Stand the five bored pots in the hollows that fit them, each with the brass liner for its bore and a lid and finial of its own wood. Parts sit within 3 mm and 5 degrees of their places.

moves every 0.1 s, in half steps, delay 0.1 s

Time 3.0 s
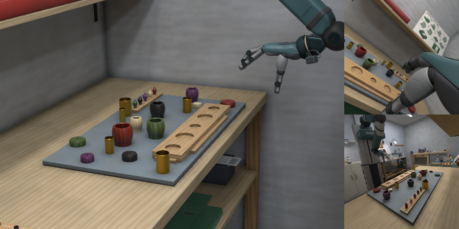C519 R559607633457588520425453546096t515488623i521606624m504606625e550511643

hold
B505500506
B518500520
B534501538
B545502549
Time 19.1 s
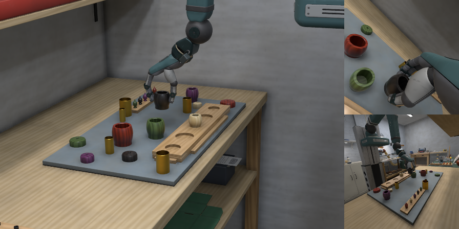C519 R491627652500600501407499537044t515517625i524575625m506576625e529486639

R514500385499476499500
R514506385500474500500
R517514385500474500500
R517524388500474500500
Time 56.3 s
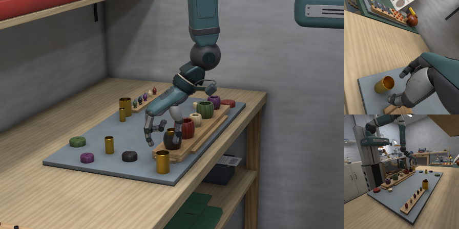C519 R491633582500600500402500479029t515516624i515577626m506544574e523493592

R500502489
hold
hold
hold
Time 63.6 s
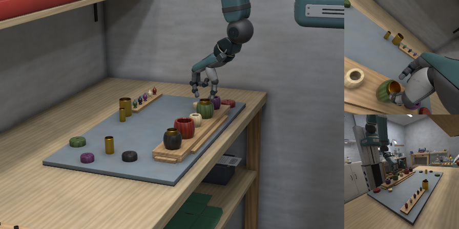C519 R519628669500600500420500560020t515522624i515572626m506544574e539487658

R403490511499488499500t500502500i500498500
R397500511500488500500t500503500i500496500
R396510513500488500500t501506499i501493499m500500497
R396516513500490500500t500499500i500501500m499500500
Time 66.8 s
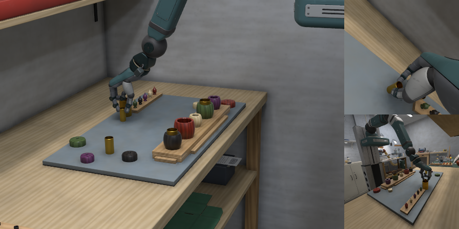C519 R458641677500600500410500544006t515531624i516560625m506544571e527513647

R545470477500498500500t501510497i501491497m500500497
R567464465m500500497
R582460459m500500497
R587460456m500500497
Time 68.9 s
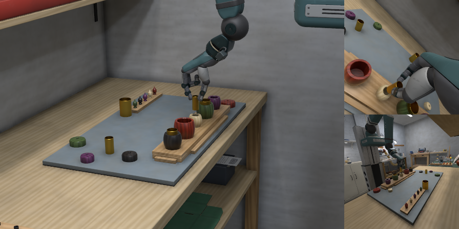C519 R514625648500600500409500542006t515532624i516561625m507545563e532485644

R500516500
R500516500
R500516500
R501512499
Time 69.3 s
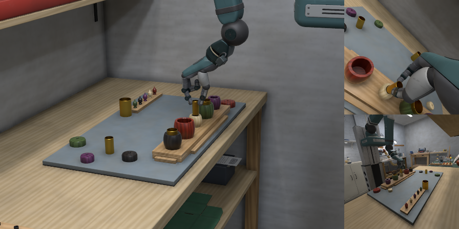C519 R514628648500600500409500542006t515532624i516561625m507545563e530489645

hold
R500500500
hold
hold
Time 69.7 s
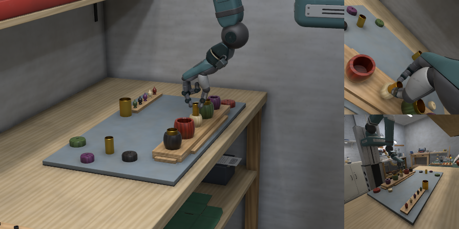C519 R514630648500600500409500542006t515532624i516561625m507545563e530490645

R500506500
R500514500
R500520500
R501520501t501507498i501493498
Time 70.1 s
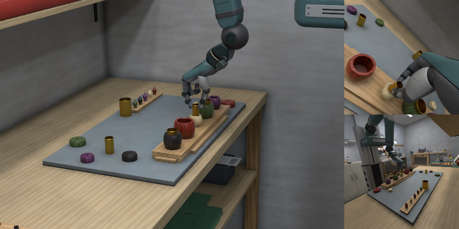C519 R514631648500600500409500542006t515532624i516561625m507545563e530492645

R501516501t500502499i500498499
R500512500t500499500i500501500
Rt500497500i500503500
Rt500496500i500504500
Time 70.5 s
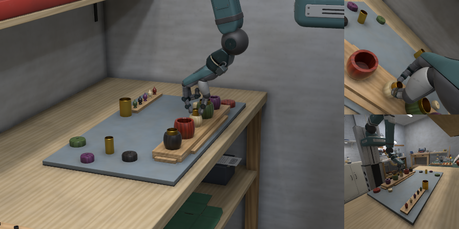C519 R514634648500600500409500542008t515531624i515562625m507545563e529495645

hold
Ri500503500m500500502
Rm500499506
Rm500498507
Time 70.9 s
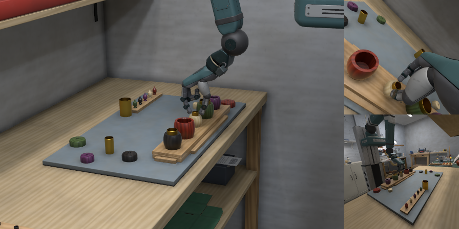C519 R514635648500600500409500542013t515527624i515566625m507545563e529495645

R500498500i500501500m500499507
R500490500m500500505
R497478503t500493500i499507500
R476472519500502500500t500487500i499512500m499500502
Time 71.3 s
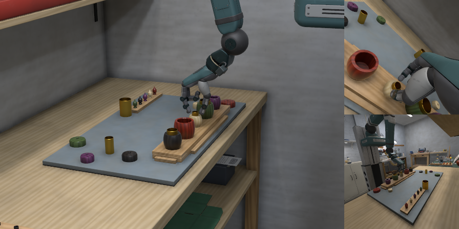C519 R514634648500600500409500542014t515527624i515568625m507543572e529494645

R452474537500504500500i500511500m499500502
R431480556500506500500i500506500
R420484565500506500500
R413492569500506500500
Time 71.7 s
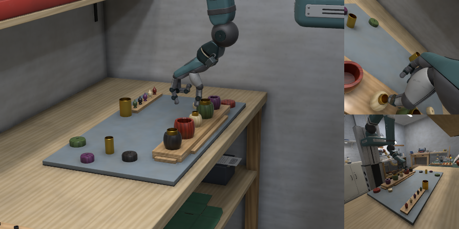C519 R504628656500600500411500545032t515514624i515580625m506543574e532487647

R412496570
R412502570500504500500
R415504570500504500500
R415506570501504501500
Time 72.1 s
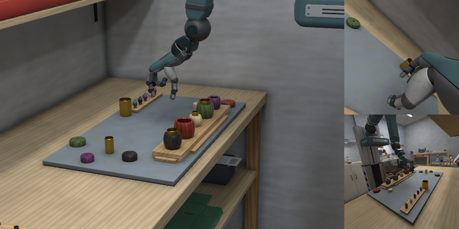C519 R488628668501600500412501548033t515514624i515580625m506543574e532489649

R415510570501504501500
R413514569
R417518565501502501500
R436516552501502501500
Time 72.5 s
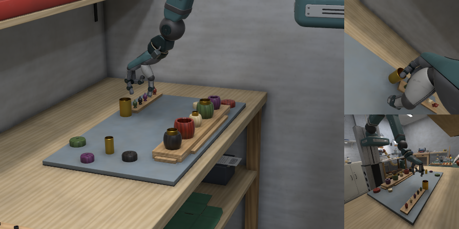C519 R468631684501600500413501550033t515514624i515580625m506543574e531502652

R457512536
R476508522
R489504511
R494502506
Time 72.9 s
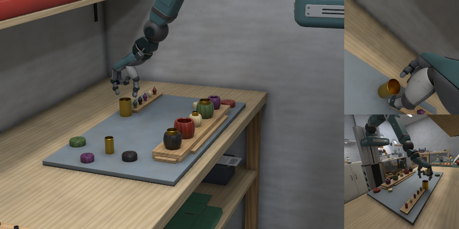C519 R460633691501600500414501551033t515514624i515580625m506543574e531508653

hold
hold
hold
R500512500t500504500i500497500
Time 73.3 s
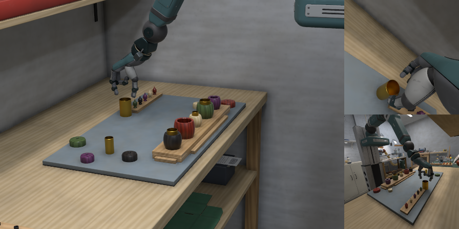C519 R459633692500600500414500551033t515514624i515580625m506543574e531509653

R500526497t501508500i501493500m500500498
R501530499t500503500i500498500m501500500
R500522500t500506500i500494500m500500498
R500512500t500503500m500500501
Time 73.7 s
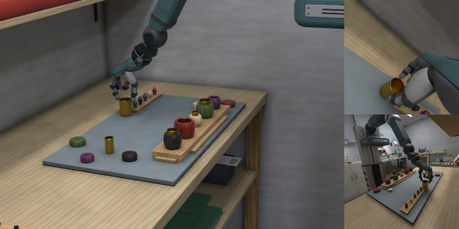C519 R459638691500600500414500551025t515519624i515575625m506543573e531513653

R500506500i500495500
R500502500t500499500i500499500
Rt500503500i500496499m500501500
Rt501507499i501492498m500500497
Rt501510498i501490498
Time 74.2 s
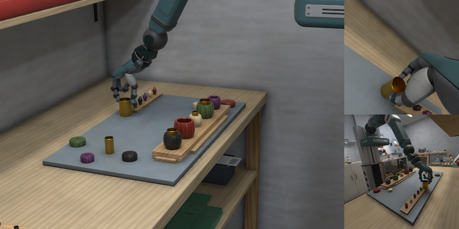C519 R459639691500600500414500551022t515521624i515572625m506543573e531515653

Rm500500497
Rt500510498m500500497
R500498500m500500497
R500492500m500500497
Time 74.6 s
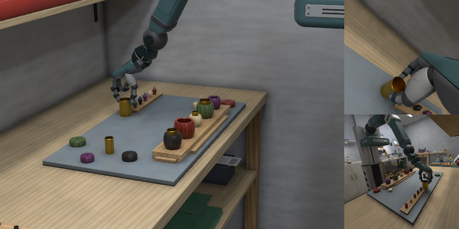C519 R459639691500600500414500551020t515522624i515571625m506543569e531515653

R503484497m500500497
R517474477
R535468453500496500500m500500497
R549462433500494500500
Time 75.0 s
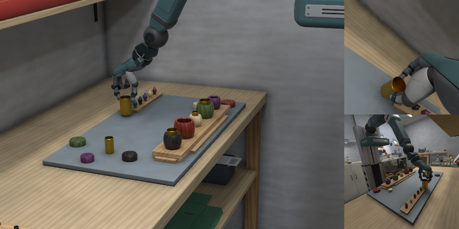C519 R462635688500600500414500550020t515522624i515571625m506543566e530507652

R557460421500492500500
R560462416499492499500t501509499m500501498
R563464413499490499500
R561466412499490499500
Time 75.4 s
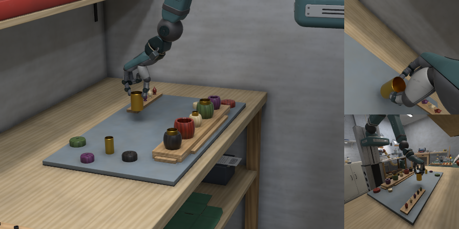C519 R472628675500600500411499546021t515522624i515571625m506544564e530495648

R562468410499490499500
R562470410499488499500
R562472410500486500500
R562474410500486500500
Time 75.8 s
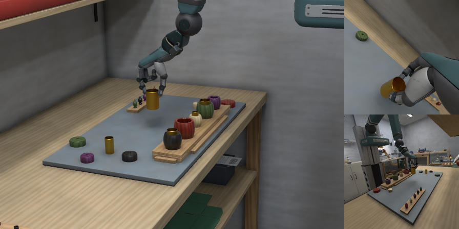C519 R486621655500600500408500538021t515522624i515571625m506544563e531481639

R562476410499486499500
R562484410499484499500
R560496413499484499500
R549502430499486499500
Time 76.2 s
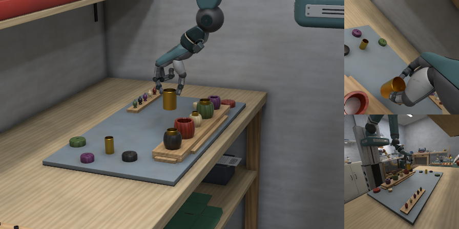C519 R498617640500600500405499530021t515522624i515571625m506544563e531476633

R533504451499490499500
R518502470500494500500
R508502483500496500500
R503500491
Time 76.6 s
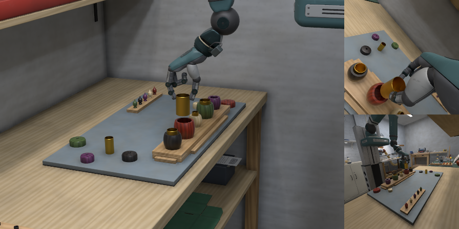C519 R505617629500600500402500522021t515522624i515571625m506544563e529477627

R501500496
hold
hold
R500508500
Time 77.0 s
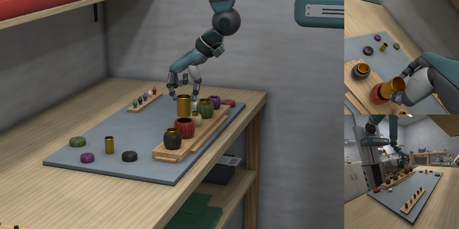C519 R506618628500600500402500521021t515522624i515571625m506544563e529477626

R500514500
R500516500
R500514500
R500514500
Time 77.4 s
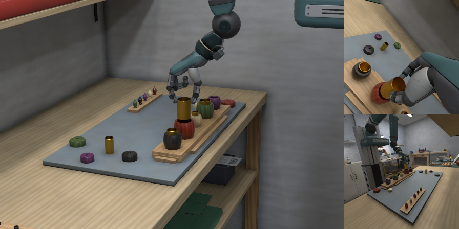C519 R506620628500600500402500521021t515522624i515571625m506544563e528480627

R501516499
R501512499
hold
hold
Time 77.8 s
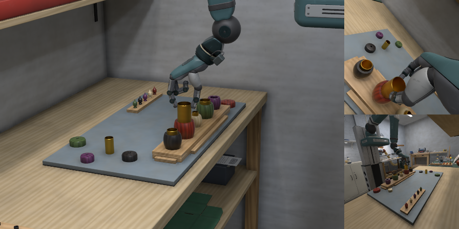C519 R506623628500600500402500521021t515522624i515571625m506544563e527482627

hold
R500512500
R499524501
R500532500
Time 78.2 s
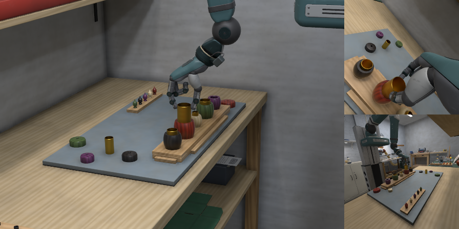C519 R506625628500600500402500521021t515522624i515571625m506544563e527483627

R500532500t501507499i501493499
R500528500t500502500i500498500
R500520500t500499500i500501500
Rt500497500i500503500
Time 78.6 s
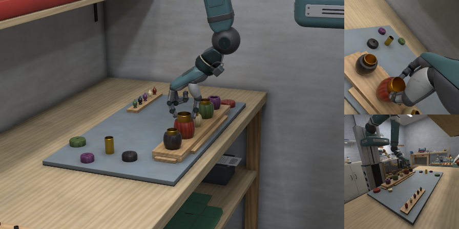C519 R506631628500600500402500521022t515521624i515572625m506544563e524490627

Rt500495500i500505500
Ri500503500
Ri500502500m500499503
Ri500501500m500499507
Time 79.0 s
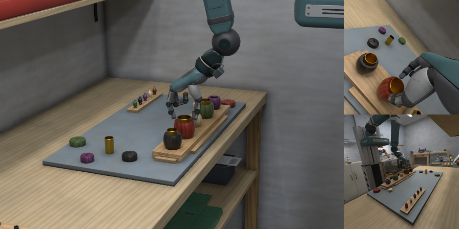C519 R506631628500600500402500521029t515516624i515576625m506544563e524491627

Ri500501500m500499509
Ri500501500
R500490500i500501500m500500504
R496478499500500500500t500505500i500495500m500501503
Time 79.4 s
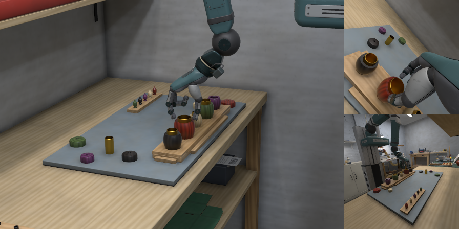C519 R506631628500600500402500521029t515516624i515577625m506543572e524491627

R474472492500496500500i500496500m500501501
R447474485500492500500i500496500m500500501
R422482477500490500500t500503500i500497500
R406488473500490500500t500499500i500500501m500500501
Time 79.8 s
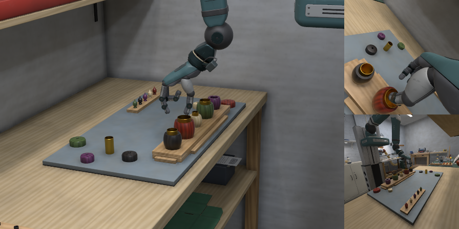C519 R496626625500600500401500517022t515521624i515573625m506543574e525485624

R401502470500490500500t500504499i500496499m500501500
R401516470500490500500t500501500i500500499
R401526470500490500500i500500499
R401526470500492500500t500499500i500502500m500500501
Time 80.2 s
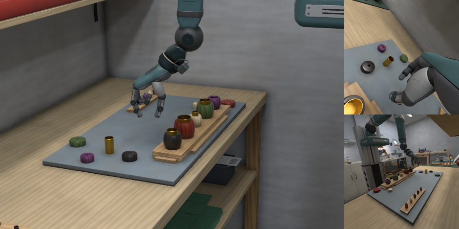C519 R476628619500600500400500510021t515522624i515572625m506544574e523489618

R403528470499492501500t500499500i500501501
R411528471500494503500
R430526477500494503500
R450518485
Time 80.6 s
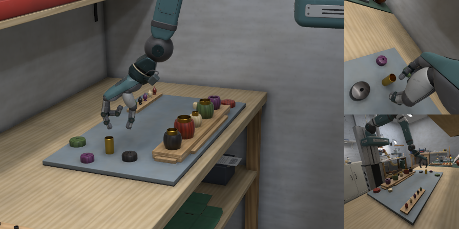C519 R459633614500600500400500506022t515522624i515573626m506544575e521497615

R473510493500498500500
R487504496
R494502497
hold
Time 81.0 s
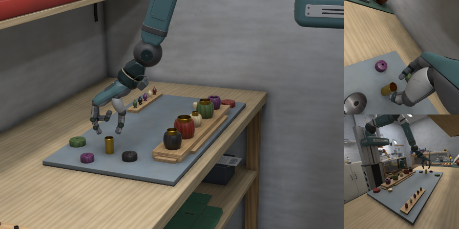C519 R454635613500600500400500504022t515522624i515573626m506544575e520503614

hold
hold
R501514501t500503500i500496500m500500499
R500526500t500507499i500492499m500500498
R500530500t500502500i500497500m500499500
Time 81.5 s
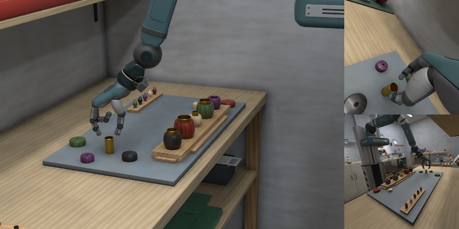C519 R454638613500600500400500504017t515524624i515569625m506544574e519505614

R500522500t500506499i500494499m500500499
Rt500502500i500496500m500500501
R500504500t500503500i500496500
Rt500498500i500501500
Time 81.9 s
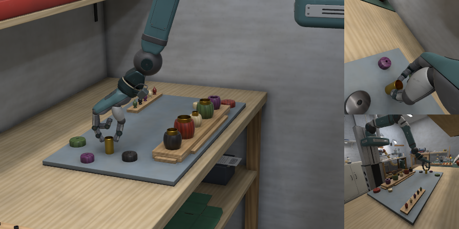C519 R454641613500600500400500504012t515527624i515565625m506543574e519508614

R500502500t500502500i500497499
Rt501506499i501493498m500500497
Rt501510498i501490498
Rm500500497
Rt500509498m500500497
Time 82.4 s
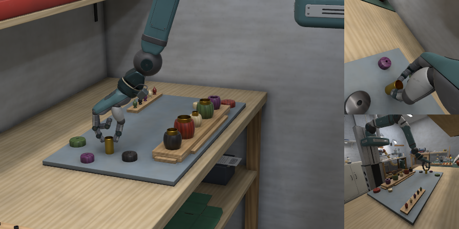C519 R454641613500600500400500504010t515528624i515563625m506544571e519508614

R500498500t500510498i501491498m500500497
R500492500m500500497
R504484504m500500497
R523474522500504500500
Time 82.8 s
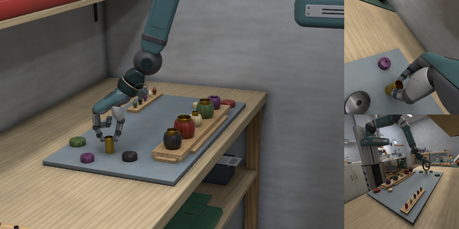C519 R454640613500600500400500504010t515529624i515563625m507544568e519508614

R546468545500510500500t501509498i502490497m500500497
R564464566500514500500
R576464577500518500500m500500497
R580468581500520500500
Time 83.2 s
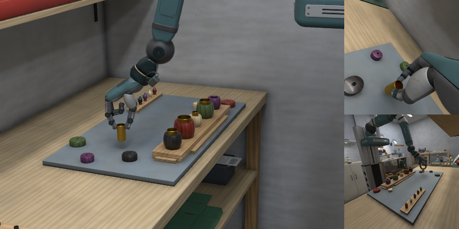C519 R466633624500600500401500513010t515529624i516563625m507544564e521496621

R582472582500520500500
R582474585501520499500i501491497m500501499
R582474585501522499500
R585474585501524499500
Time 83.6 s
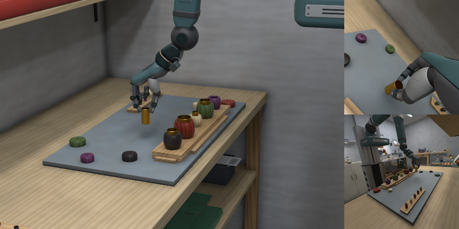C519 R482627641499600500404499528010t515529624i516563625m507545563e526488632

R585472585500524500500
R583472587501526499500
R583474587500526497500
R583474587500528497500
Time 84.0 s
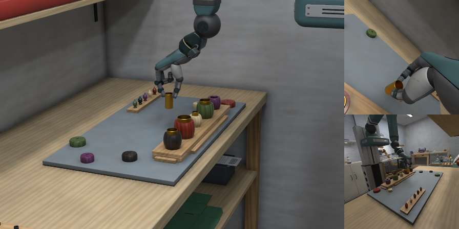C519 R497622655499600500409499542010t515529624i516563625m507545562e531483641

R583474587500528500500
R585480585500530500500
R586490587500530500500
R586508587501530499500
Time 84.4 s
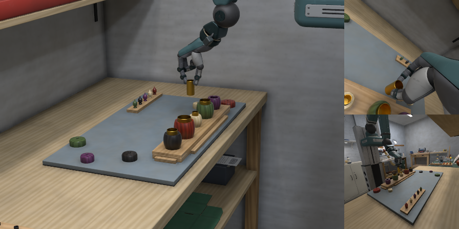C519 R516618674500600500422500562010t515529624i516563625m507545562e544477657

R582520582501528499500
R564524566501524499500
R547518546500516500500
R529512528501510499500
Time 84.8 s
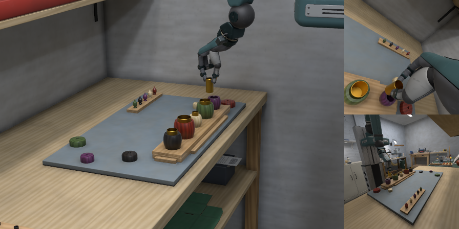C519 R529622687500600500433500574010t515529624i516563625m507545562e551481668

R517506517
R507502510500502500500
hold
hold
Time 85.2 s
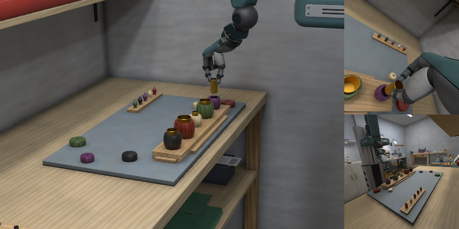C519 R531622689500600500435500576010t515529624i516563625m507545562e553482669

hold
R500508500
R500516500
R500516500
R499514501
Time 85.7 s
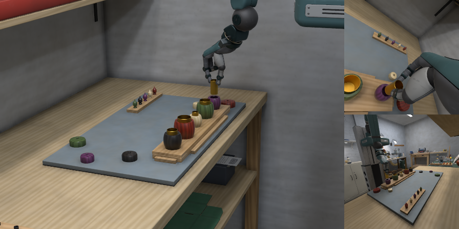C519 R531624689500600500435500576010t515529624i516563625m507545562e552484670

R500514500
R500516500
R500512500
hold
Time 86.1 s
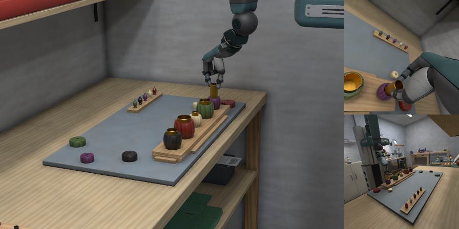C519 R531628689500600500435500576010t515529624i516563625m507545562e551487671

R500500500
hold
hold
R500508500
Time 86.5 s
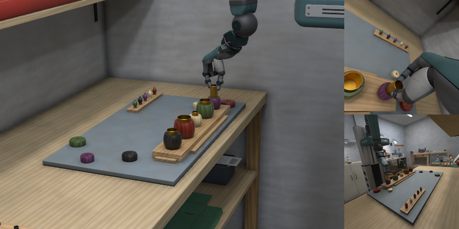C519 R531628689500600500435500576010t515529624i516563625m507545562e551487671

R500516500t502510497
R500522500
R500524500t501508498i501494498
R501520501t500502500i500498500
